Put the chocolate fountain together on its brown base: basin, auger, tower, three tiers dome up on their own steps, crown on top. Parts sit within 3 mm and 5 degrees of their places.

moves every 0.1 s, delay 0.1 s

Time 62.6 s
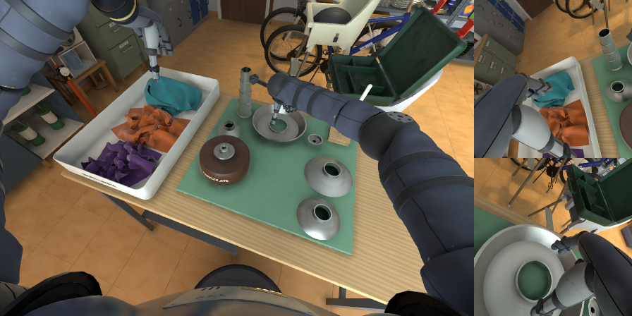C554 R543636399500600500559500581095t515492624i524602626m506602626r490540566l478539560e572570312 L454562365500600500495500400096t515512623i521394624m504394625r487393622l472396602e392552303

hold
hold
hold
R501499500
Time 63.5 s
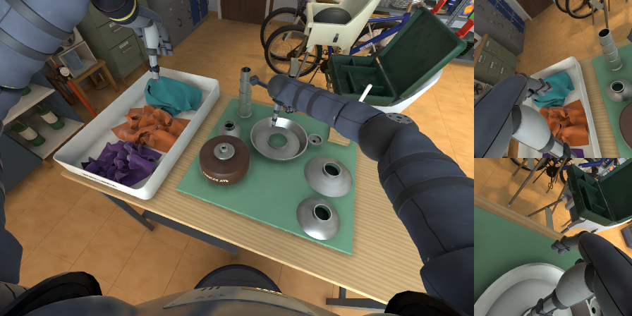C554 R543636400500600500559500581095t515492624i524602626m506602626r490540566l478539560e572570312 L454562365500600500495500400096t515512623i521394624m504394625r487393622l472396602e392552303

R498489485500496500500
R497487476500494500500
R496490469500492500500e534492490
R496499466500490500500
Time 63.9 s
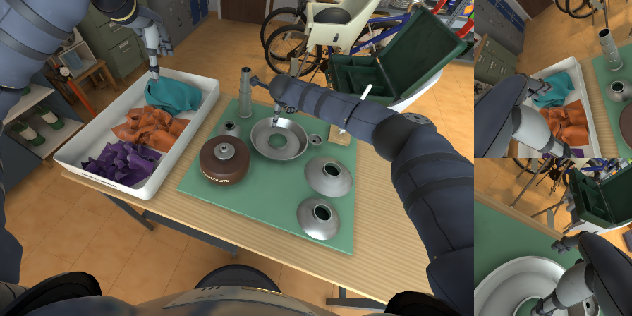C554 R542631392500600500553500585095t515492624i524602626m506602626r490540566l478539560e584568310 L454562365500600500495500400096t515512623i521394624m504394625r487393622l472396602e392552303

R496509467499490500500
R497513474499493500500
R498512484500496500500
R498507492
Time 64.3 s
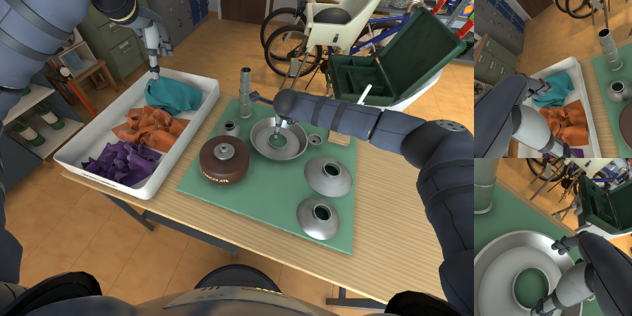C554 R541634380500600501543499590095t515492624i524602626m506602626r490540566l478539560e591569306 L454562365500600500495500400096t515512623i521394624m504394625r487393622l472396602e392552303

R499502497499499500500
hold
hold
R500508501
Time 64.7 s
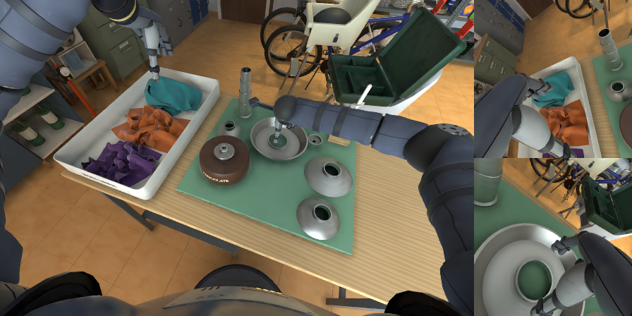C554 R541636378500600500541500591095t515492624i524602626m506602626r490540566l478539560e592570305 L454562365500600500495500400096t515512623i521394624m504394625r487393622l472396602e392552303

R500517501
R500522500
R500521500
R500519500e496507499
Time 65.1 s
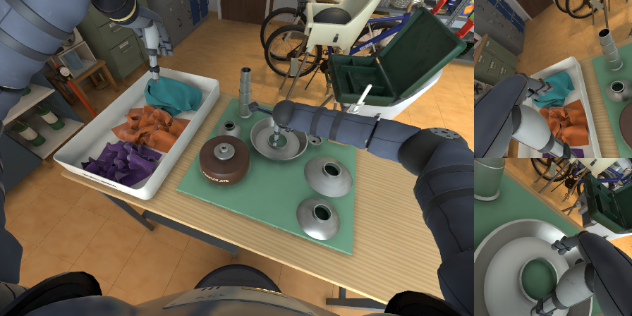C554 R541643378500600500541500591095t515492624i524602626m506602626r490540566l478539560e590575305 L454562365500600500495500400096t515512623i521394624m504394625r487393622l472396602e392552303

R500515499e497504500
R500509499
hold
hold
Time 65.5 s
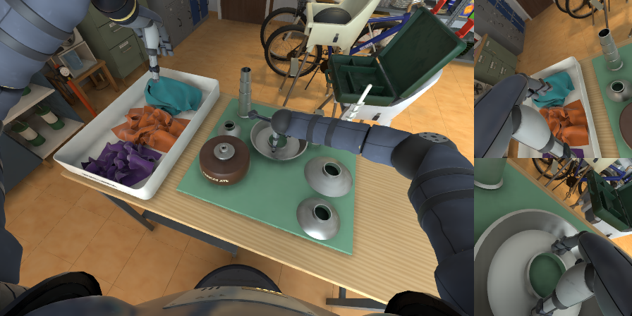C554 R540648378500600500541500591095t515492624i524602626m506602626r490540566l478539560e589576305 L454562365500600500495500400096t515512623i521394624m504394625r487393622l472396602e392552303

hold
Rt500505500i500496500m500496500
hold
R500500500500500501500t500504500i500496500
Rt500504500i500496500m500496500
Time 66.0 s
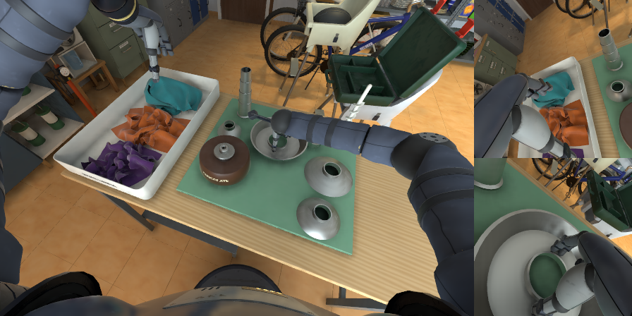C554 R540648378500600500541500591086t515497624i523597626m506599626r490540566l478539560e589576305 L454562365500600500495500400096t515512623i521394624m504394625r487393622l472396602e392552303

Rt500504500i500496500m501496500
Rt500504500i500496500m501496500
Rt500504500i500497500m500496500
Rt500499500i500496500m500495500
hold
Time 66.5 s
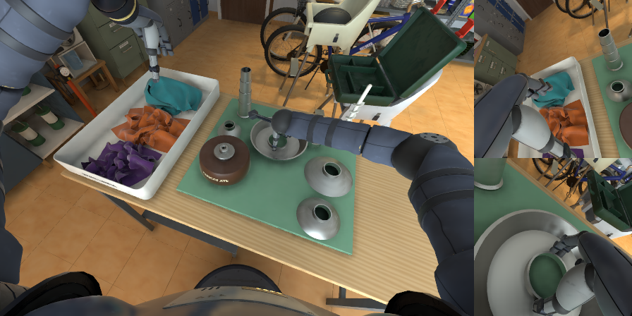C554 R540648378499600500541500591077t515501624i523592626m506594625r490540566l478539560e590576305 L454562365500600500495500400096t515512623i521394624m504394625r487393622l472396602e392552303

Ri500501500m500495500
Rm500495500
Rm500495500
Rt500504501i500499500m500499500
Rt500513501i500494500m500495499r500500497l500500498
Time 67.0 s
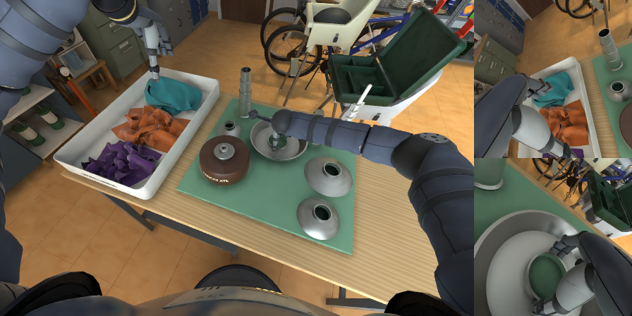C554 R540648379499600500541500591078t515498624i523593626m506590625r490540566l478539560e589576305 L454562365500600500495500400096t515512623i521394624m504394625r487393622l472396602e392552303

Rt501522500i500490500m500492499l501500497
Rt501523500i500490501m500489499r500500497
R500494500t500522499i499490500m500488498r500500497l501501497
R500484500m500487498r500500497
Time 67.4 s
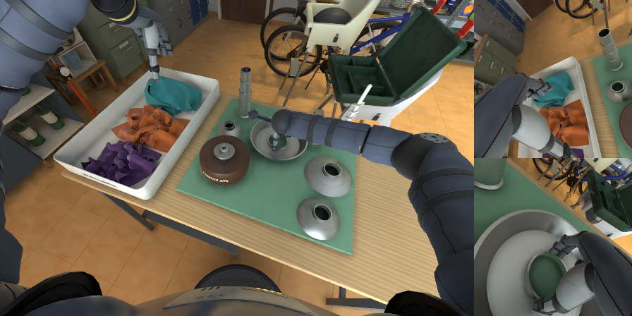C554 R540648378499600500541500591073t516502625i524590626m506590625r490540564l479539557e589576305 L454562365500600500495500400096t515512623i521394624m504394625r487393622l472396602e392552303

R499470500500498500500r500500497l500500498
R497459498500494500500m500488499r500500497l500500498
R494456496501489500500e513478500
R491459495500486500500t501522500r500501497l500501498e513477499
